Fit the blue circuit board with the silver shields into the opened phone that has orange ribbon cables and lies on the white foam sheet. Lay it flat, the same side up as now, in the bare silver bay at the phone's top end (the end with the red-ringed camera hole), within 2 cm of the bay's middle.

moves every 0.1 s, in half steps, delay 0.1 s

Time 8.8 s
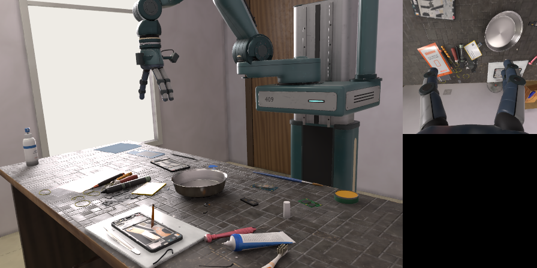C511 R466516483500600500568500427106t500437622i510562623m490562623e513437506

R502498501
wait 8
R504500500t500501500i500499500m500499500
R514506498499492502500t500509500i500491500m500491500
R527514495499482502500t500512500i500488500m500488500
R543524494500472500500t500511500i500489500m500489500
R554532489500466500500t500508499i500490499m500490499
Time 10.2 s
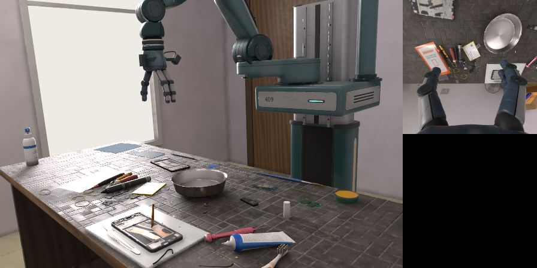C511 R468518482500600500572500431096t500444623i510554624m490554624e515437506

R562536486500458500500t500507500i500490497m500490497
R570540485500454500500t500506500i500489494m500489494
R573542487500452500500t500506498i500487488m500487488
R573542487500450500500t500507495i500488488m500488488
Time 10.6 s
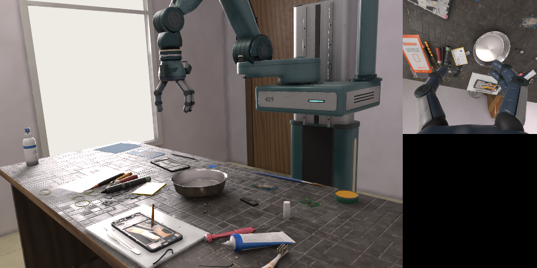C511 R481526479500600500590500455073t500453623i510541621m490541621e520435506

R571542486500452500500t500507492i500494493m500494493
R572544484498452499500t500509490i500497496m500497496
R572544484499452497500t500511492i500501500m500501500
R571542486501452498500t500510499i500497499m500497499
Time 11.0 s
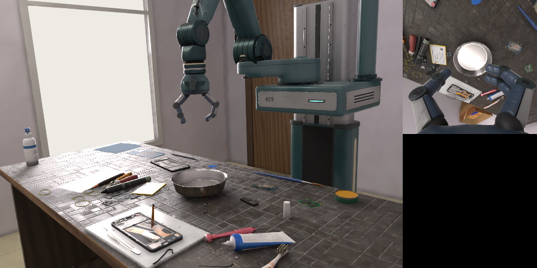C511 R496536476499600500600501491053t500463615i510530610m490530610e523435502

R571542486500452500500t500496503i500499499m500499499e511514472
R572542484500452500500t500497499e516520472
R573542487498452499500t500499495e519526469
R571544486498452499500t500503494e524526465
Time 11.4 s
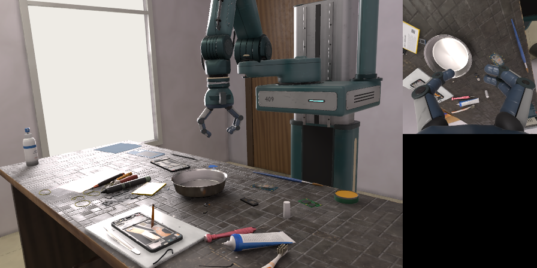C511 R512545473500600500596500526048t500467614i510528609m490528609e525438496

R569548487498452499500t500503498i500499500m500499500
R567552486500454500500t500508499i500492498m500492498
R560560487500460500500t500502500i500499500m500499500
R552566490501466498500i500501500m500501500
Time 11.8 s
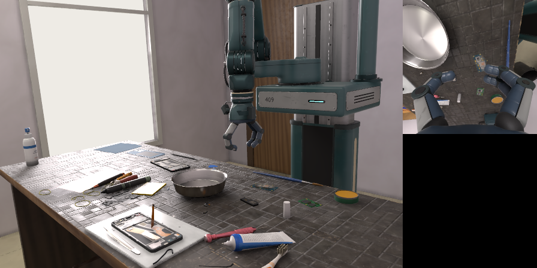C511 R526556470500600500581500559042t500471609i510527609m490527609e531444485

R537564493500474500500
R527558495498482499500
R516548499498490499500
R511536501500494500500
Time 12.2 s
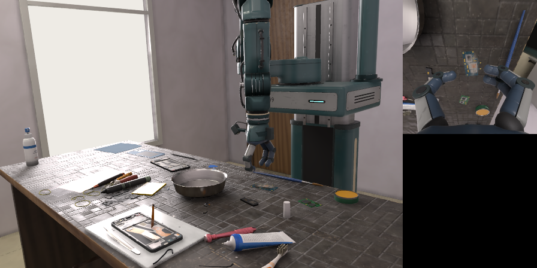C511 R534568468500600500569500573042t500471609i510527609m490527609e535456472

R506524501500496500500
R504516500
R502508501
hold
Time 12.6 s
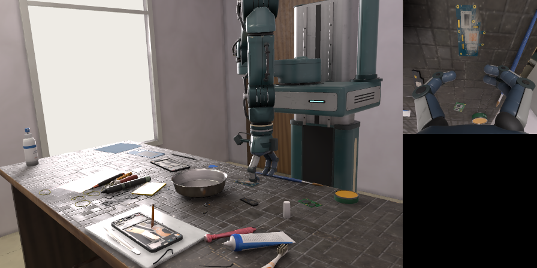C511 R537575467500600500565500576042t500471609i510528609m490528609e537462467

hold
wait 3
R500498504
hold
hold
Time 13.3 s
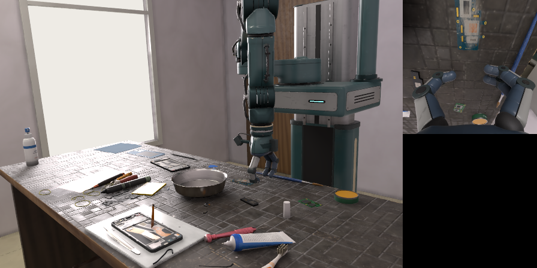C511 R537576467500600500565500576042t500471609i510528609m490528609e537462467

hold
R494482508e499482526
R482466518
R463466540
R449478555
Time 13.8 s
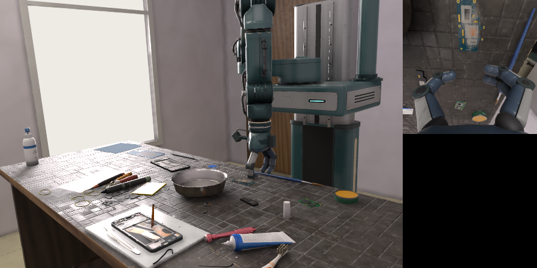C511 R535572469500600500565500576042t500471609i510528609m490528609e535458472

R451504550500502500500
R465526536
R479530521
R490524511
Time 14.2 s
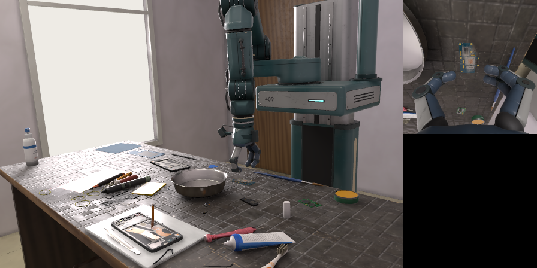C511 R525573479501600500566500575042t500471609i510528609m490528609e525458479

R497512505
hold
hold
hold
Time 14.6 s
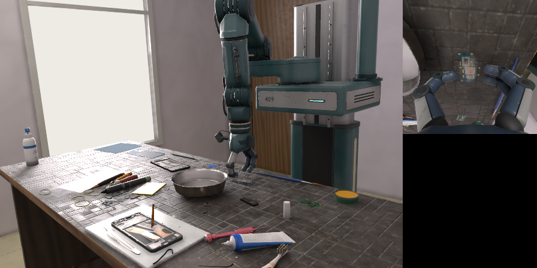C511 R524576480500600500566500575042t500471609i510528609m490528609e523462478

hold
hold
R501500498
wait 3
R501500503
R501504503500502500500
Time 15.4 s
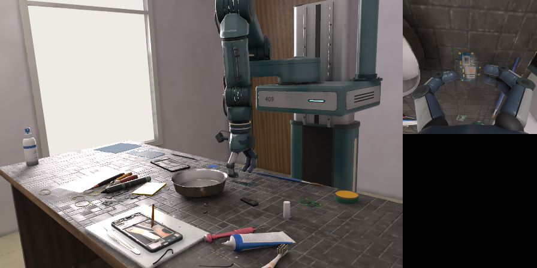C511 R524576480500600500566500575042t500471609i510528609m490528609e523462478

R502506501500504500500
R501508498500506500500
R501510498
R500512500500504500500
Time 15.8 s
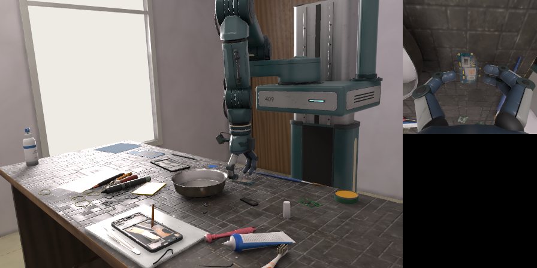C511 R524577480500600500568500573042t500471609i510528609m490528609e523463477

R500510500
R502508501
R501506503
R501506503
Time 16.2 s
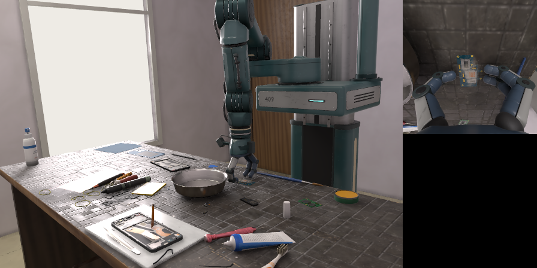C511 R524580479500600500569499572042t500471609i510528609m490528609e523465476

R500504500
R500504500
R502506501
R502506501
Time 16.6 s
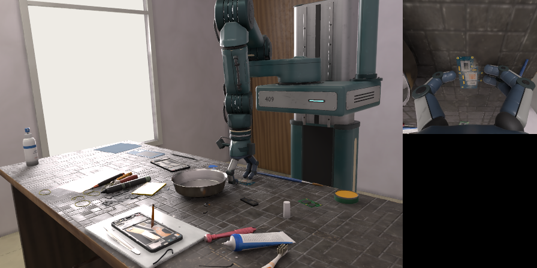C511 R524581479500600500569500572042t500471609i510528609m490528609e522467476

R500500500i500501501
R500498500m500501501
hold
R501500503
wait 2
R501502503t500505500i500496500m500496500
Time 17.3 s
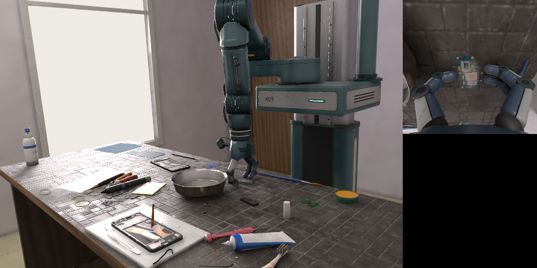C511 R524581479500600500569500572043t500471608i510528609m490528609e522467475

R503504504i500495500m500495500
Rt500505500
Ri500495500m500495500
R500504500i500495500m500495500
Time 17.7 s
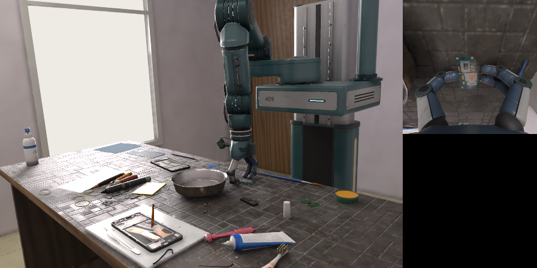C511 R524581480500600500569500572034t500476608i510524609m490524609e523467475

Rt500502500
Ri500496501m500496501
Rt500503501i500496501m500496501
Ri500496501m500496501
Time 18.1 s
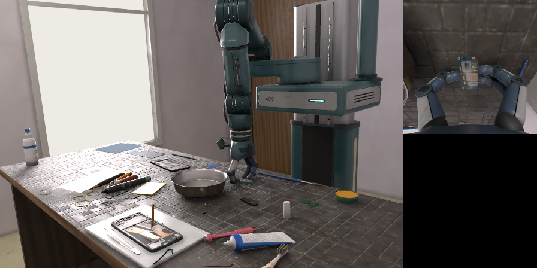C511 R524581480500600500569500572028t500477608i510519609m490519609e523467475

Rt500499500i500500501m500500501
Rt500501499i500499499m500499499
Rt500504498i500497498m500497498
Rt500505498m500496498
Ri500496499m500496499
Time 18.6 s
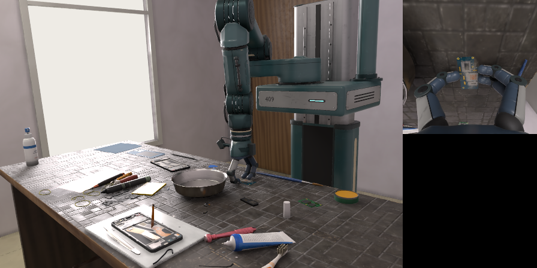C511 R524581480500600500569500572027t500478608i510519608m490519608e523467475

Rt500506499i500495499m500495499
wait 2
R500498500
R500490500
R500480500
R499470502500502500500
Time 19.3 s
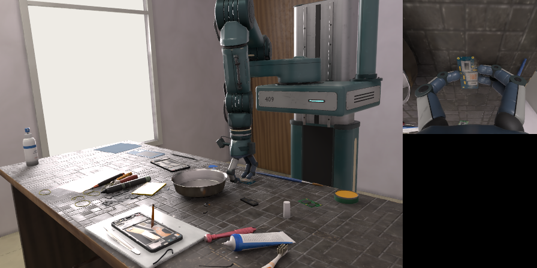C511 R524580480500600500569500572026t500478609i510518609m490518609e523466476

R496460498500510500500
R491450491500522500500
R482444482499538502500
R475444479500550500500e502452537
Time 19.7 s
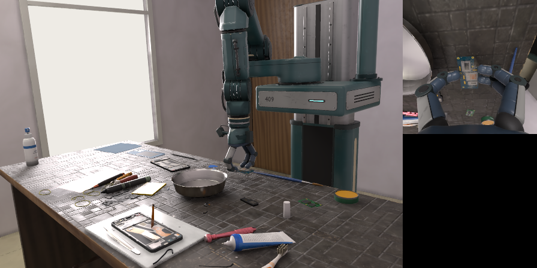C511 R523570478500600500577500564026t500478609i510518609m490518609e523458479

R470454474500562500500e498466537
R467466471500568500500e495480524
R467480468500570500500
R467488468500570500500
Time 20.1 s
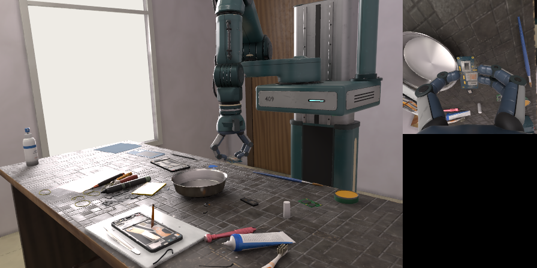C511 R516561472500600500597500523026t500478609i510518609m490518609e523450486

R467492468500570500500
R466494470499570502500
R466496470499570502500
R468496469500570500500
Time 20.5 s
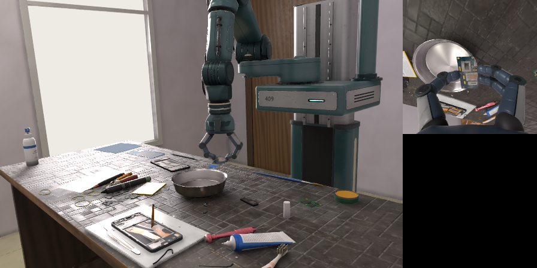C511 R509560465500600500596500471026t500478609i510518609m490518609e520450485

R468496469500570500500
R466496470500570500500
R466496470501570498500
R467498471501570498500
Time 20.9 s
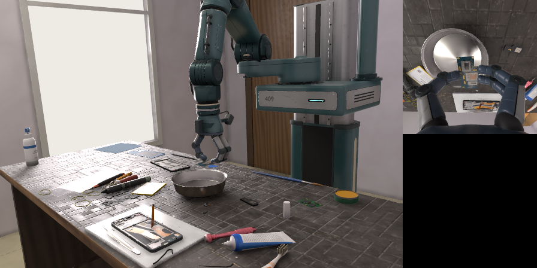C511 R501559458501600501568500427026t500478609i510518609m490518609e516452482

R467498471501568498500
R467498471499568497500
R467498471500570496500
R466498470500570496500t500506496
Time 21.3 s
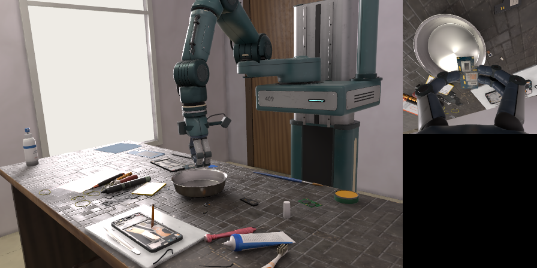C511 R494559452503600500523500403026t500478609i510518609m490518609e512454478

R466498470497570496500
R467498471497570496500e481524493
R467500471497570496500e483524494
R467500471497570496500e482520487
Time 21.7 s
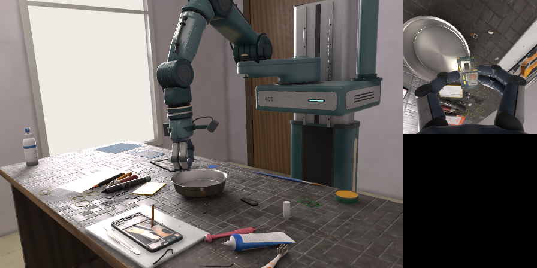C511 R486559445506600497471499404027t500478608i510518609m490518609e507458476

R467498471495570496500
R467500471495568497500
R467500471495568497500
R467500471495570497500
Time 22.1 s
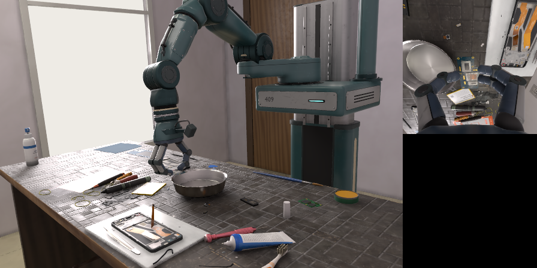C511 R479559438506599491427498431027t500478608i510519609m490518609e504462473

R467498471495570497500
R467500471496570500500
R467500471496570500500
R468500469495570502500
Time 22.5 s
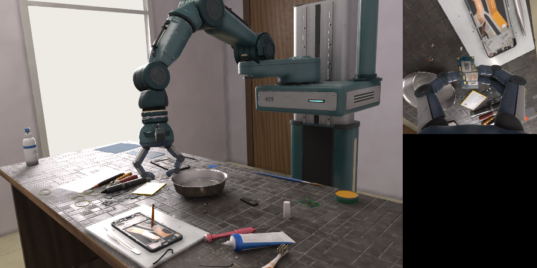C511 R472560431502599486403498477027t500478608i510519609m490518609e501464470

R467502471495570502500
R467502471495570502500
R467504471495570502500
R470508470496568503500
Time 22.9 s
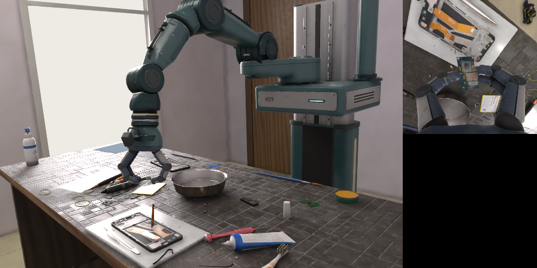C511 R464560424493598484404498529027t500478608i510519609m490518609e501467465

R473518473496562503500
R477526478496552503500
R483534485498540504500
R489540490499528502500
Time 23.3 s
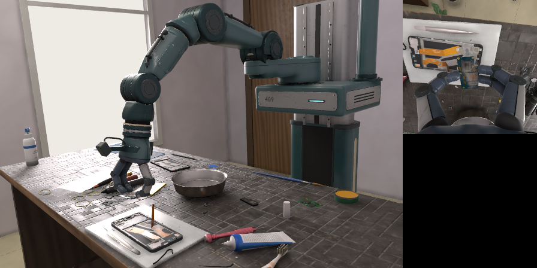C511 R458565418485598486425498566027t500478608i510519609m490518609e501474459

R494534495499516502500
R498522499499508502500
R499510502
hold
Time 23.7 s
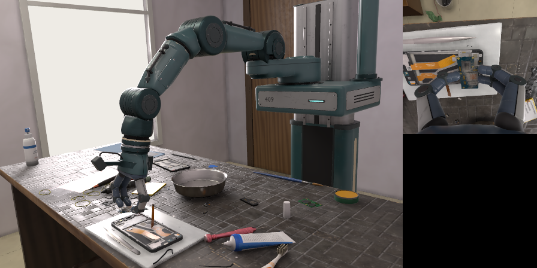C511 R457572417483598488433497574027t500478608i510519609m490518609e501481456

hold
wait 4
R500498504
hold
hold
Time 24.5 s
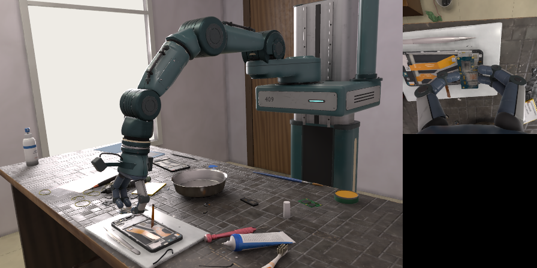C511 R457572417483598488432497574027t500478608i510519609m490518609e501482456

hold
R502504501t500505498i500496498m500496498
R503510499t500504498
R503512499i500497499
R503512499t500504499m500497499
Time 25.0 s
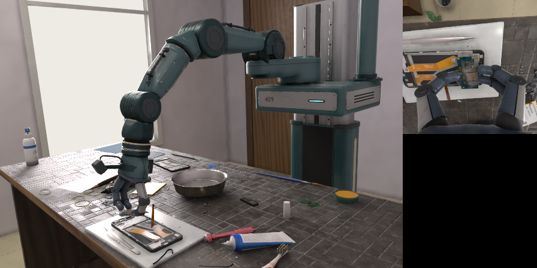C511 R457573417483598488432497574027t500478608i510518609m490518609e501483456

R502508501
R501506503t500503499
R501504503
R501504503
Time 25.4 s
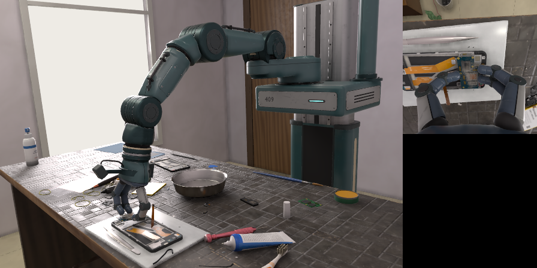C511 R457575417483598488432497574027t500478608i510518609m490518609e501485455

R501504503
R499504502
R499504502i500498499
R501502503t500504499i500498500m500496499
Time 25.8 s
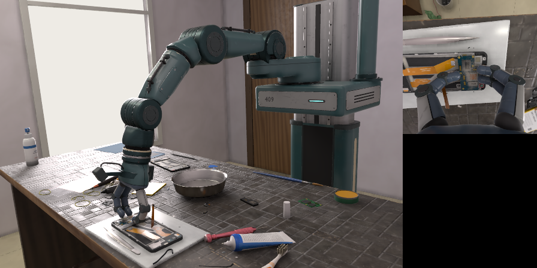C511 R457577416483598488432497574025t500478608i510516609m490519609e501486455

hold
hold
R501500503t500502499m500498499
Rt500499500i500501500m500499500
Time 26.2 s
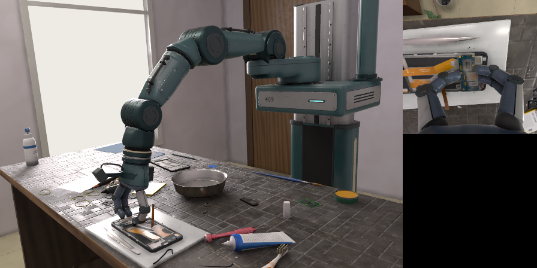C511 R457577416483598488432497574024t500479609i510515609m490519610e501487455

Rt500498500i500503500m500501500
Rt500496500i500504500m500503500
Ri500507500m500505500
Rt500498500m500504499
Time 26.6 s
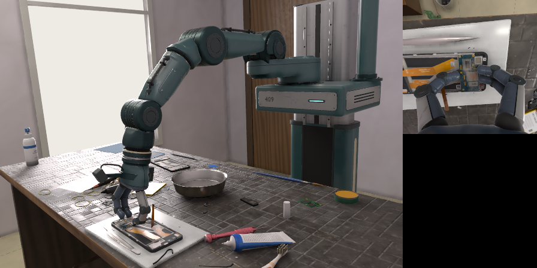C511 R457577416483598488432497574029t500476609i510518609m490520610e501487455

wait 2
Rt500501500
Ri500501500
R501494503
R501490503
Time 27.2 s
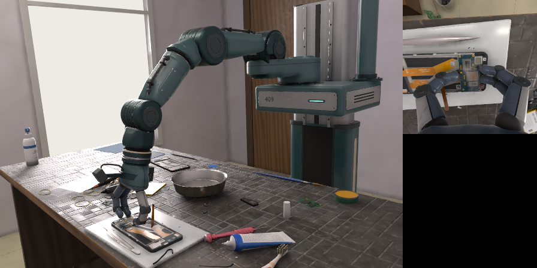C511 R457577416483598488432497574034t500475608i510523609m490524609e501487455

R501482503
R501470503
R504454506
R507440508
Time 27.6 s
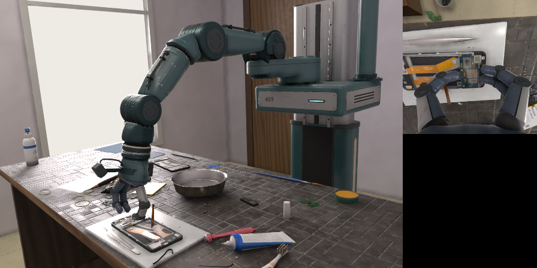C511 R457574416483598488432497574034t500476608i510523609m490524609e501484455

R514432513
R522432519e509438522
R524440525501500498500e512442526
R524454527
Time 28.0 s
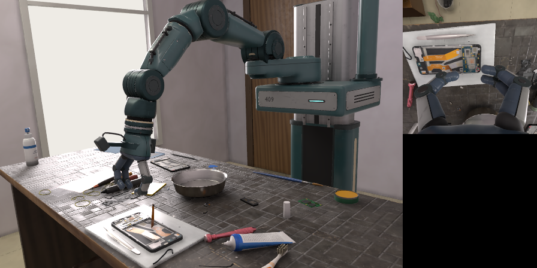C511 R460560419482598488432497574034t500476608i510523609m490524609e503470458

R522470519
R514484513
R507492508
hold
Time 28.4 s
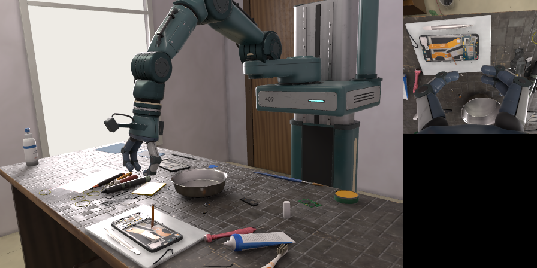C511 R464553422483598488432497574034t500476608i510523609m490524609e505462462

hold
hold
hold
hold
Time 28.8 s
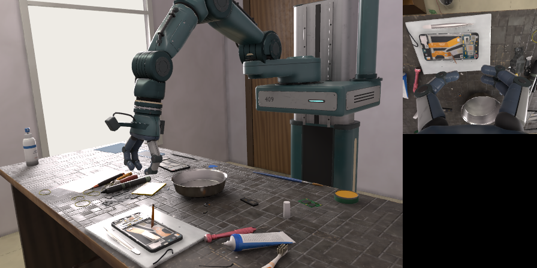C511 R464553423483598488432497574034t500476608i510523609m490524609e505461462

hold
hold
hold
hold
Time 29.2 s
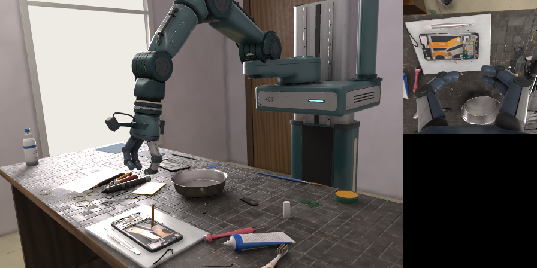C511 R464553423483598488432497574034t500476608i510523609m490524609e505461462

done
